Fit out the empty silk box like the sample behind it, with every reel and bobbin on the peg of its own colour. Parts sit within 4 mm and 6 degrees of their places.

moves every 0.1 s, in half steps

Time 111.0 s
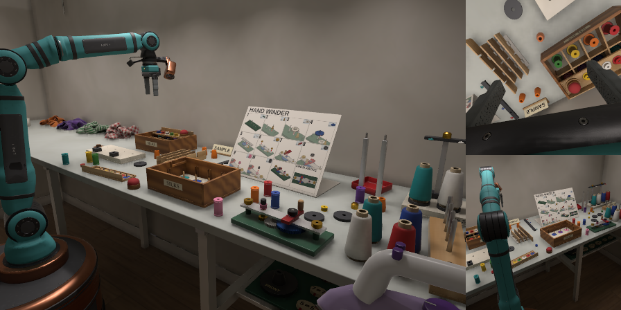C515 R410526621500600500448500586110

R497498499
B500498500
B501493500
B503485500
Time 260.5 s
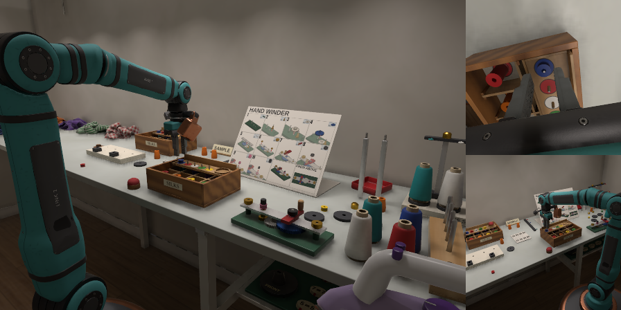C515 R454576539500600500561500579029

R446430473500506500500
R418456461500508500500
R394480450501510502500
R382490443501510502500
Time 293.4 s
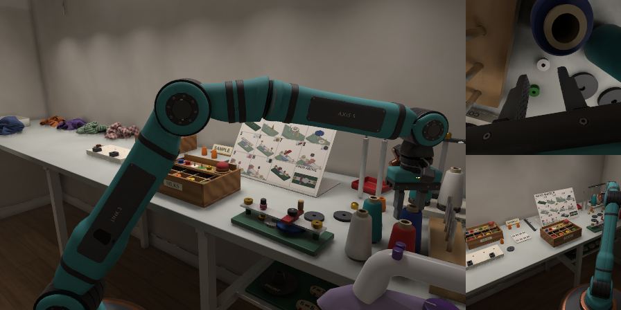C515 R613589429499600500400499501039

hold
hold
R498514501
R498530501
R498548501
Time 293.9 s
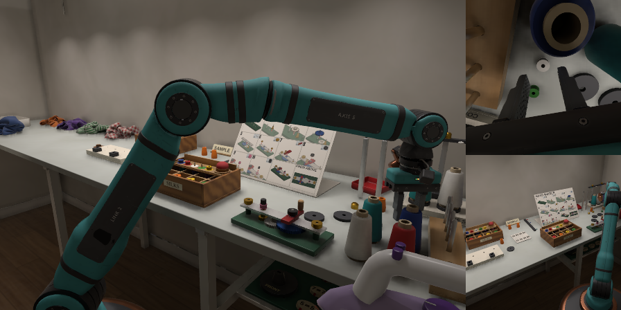C515 R613591429500600500400500501039

R498552501
R498546501
R498538501
R498524501499500498500
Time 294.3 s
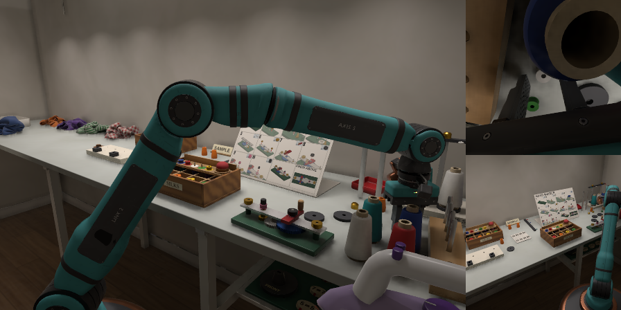C515 R613600429499600500400499501039

R498514501
hold
hold
hold
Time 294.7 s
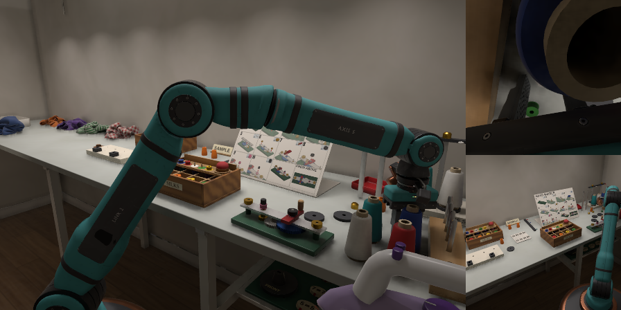C515 R613602429500600500400500501039

R497498499500500500462
hold
hold
hold
R496484502
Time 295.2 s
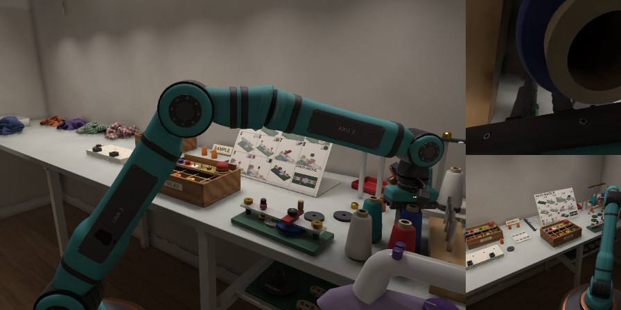C515 R613602429500600500400500501019

R493460504
R481428512500498500500
R462400523500494500500
R441390539500490500500
